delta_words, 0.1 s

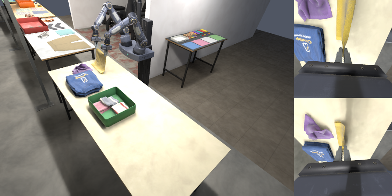R -548 832 1870, 5 92 -40, 76 22 61, 4. L -406 835 1694, -17 98 -14, 76 22 61, 4. Base. Camera 1045, 5 64 76, 100 -8 0

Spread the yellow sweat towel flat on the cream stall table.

R right 16 down 20 away 13 tipaway 0 open 2 L right 15 down 20 away 13 tipaway 0 close 4 B500500500
